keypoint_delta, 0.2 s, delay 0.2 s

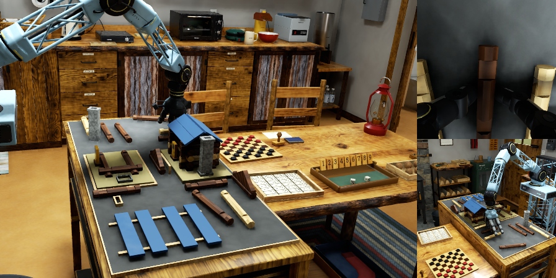R -105 667 1769, -3 100 8, -34 -8 94, 23, tips 0 -25 175, 30 124 157, 0 21 178, -30 125 157. Camera 1564, 2 36 93, 100 -7 0

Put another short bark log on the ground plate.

R500501500493498519506501482t500520492i500495505m500468485r500494505
